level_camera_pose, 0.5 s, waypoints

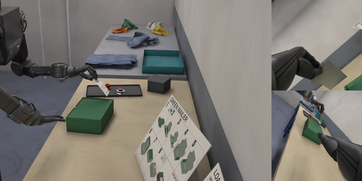R -349 670 1265, 11 97 20, 48 -23 84, 25, tips 46 87 63, 22 121 81, 3 128 86, -15 119 85, -34 104 71. L -204 598 1737, 80 58 -11, -58 81 8, 0, tips 13 -33 104, 17 -41 105, 4 -42 105, -10 -36 101, -23 -40 92. Base. Camera 787, 1 36 93, 100 -2 0
R413667566511597520548477584025t500500500i500500500m500500500r500500500l500500500 L449649684580558489442581508000t500500500i500500500m500500500r500500500l500500500 B500500500

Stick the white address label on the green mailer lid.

R413667566511597520548477584026r500502497 L443650653581557487443582509000t501487495i500509496m500504497
